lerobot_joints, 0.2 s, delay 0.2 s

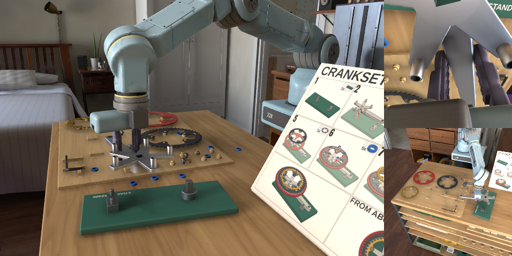R joints -17 67 12 49 -34 76 -96, 713 250 921, 1 0 -100, 98 20 1, 26. Torso joints 581. Base. Camera 822 866 1156, -34 -89 -29, -93 35 1
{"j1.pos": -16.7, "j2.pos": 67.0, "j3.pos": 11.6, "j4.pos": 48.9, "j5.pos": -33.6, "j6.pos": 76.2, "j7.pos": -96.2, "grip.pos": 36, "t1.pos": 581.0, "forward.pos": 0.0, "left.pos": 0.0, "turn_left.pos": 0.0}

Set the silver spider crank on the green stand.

{"j1.pos": -20.7, "j2.pos": 70.2, "j3.pos": 18.3, "j4.pos": 41.9, "j5.pos": -41.7, "j6.pos": 82.3, "j7.pos": -135.4, "grip.pos": 0, "t1.pos": 581.1, "forward.pos": 0.1, "left.pos": 0.2, "turn_left.pos": 0.0}
